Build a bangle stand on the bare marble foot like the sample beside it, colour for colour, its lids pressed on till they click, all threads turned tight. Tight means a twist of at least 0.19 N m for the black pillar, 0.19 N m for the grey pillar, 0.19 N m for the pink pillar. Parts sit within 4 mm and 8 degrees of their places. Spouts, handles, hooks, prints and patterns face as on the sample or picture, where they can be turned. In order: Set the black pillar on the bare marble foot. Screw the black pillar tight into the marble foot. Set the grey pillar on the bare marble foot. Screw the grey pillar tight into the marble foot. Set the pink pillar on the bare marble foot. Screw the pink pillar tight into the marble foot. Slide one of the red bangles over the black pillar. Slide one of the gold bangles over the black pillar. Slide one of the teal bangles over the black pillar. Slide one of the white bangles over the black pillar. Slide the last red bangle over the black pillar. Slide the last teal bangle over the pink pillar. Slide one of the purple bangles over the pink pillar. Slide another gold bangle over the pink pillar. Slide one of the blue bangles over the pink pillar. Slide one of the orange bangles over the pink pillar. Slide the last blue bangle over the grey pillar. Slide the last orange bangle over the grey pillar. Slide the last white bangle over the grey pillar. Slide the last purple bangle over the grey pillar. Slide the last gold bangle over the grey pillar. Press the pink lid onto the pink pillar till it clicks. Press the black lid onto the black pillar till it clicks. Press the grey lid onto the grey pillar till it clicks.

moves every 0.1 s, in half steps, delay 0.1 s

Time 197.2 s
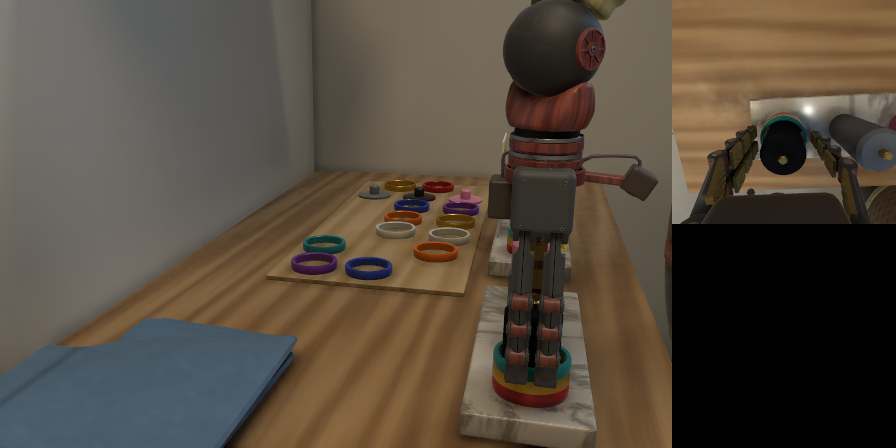C516 R544578403501600500528500596084e596422438

R502452501
R502426501
R503416503500496500500
R503426510500492500500
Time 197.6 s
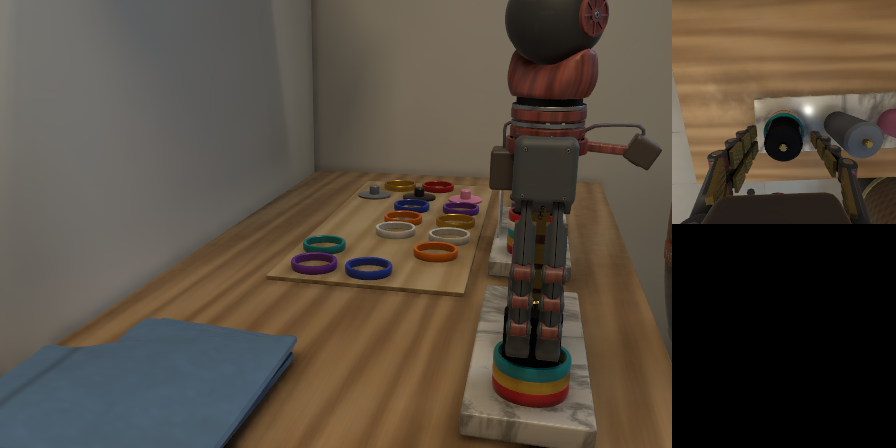C516 R544569403500600500528500596084e599416440

R499444530500484500500
R497464563501476498500
R496482597501470498500
R495492618500466500500
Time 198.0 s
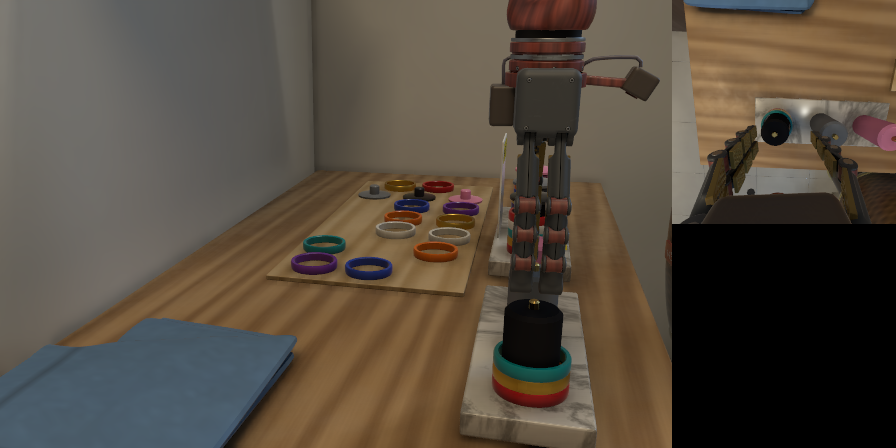C516 R544557410500600499517501599084e604409447

R495496629502466501500
R494496631502466501500
R496496630502466501500
R496498630502466501500
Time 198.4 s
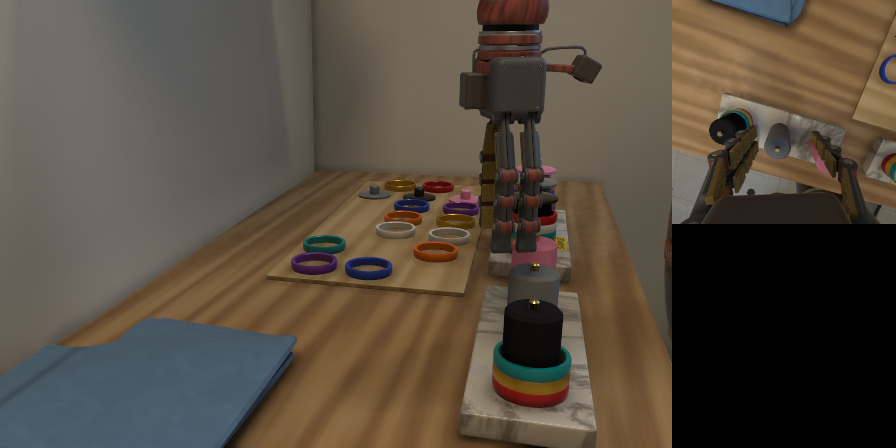C516 R542556436501600499492501600084e605405460

R496498630504466501500
R496500632504466501500
R496504632502466501500
R496512630503466499500
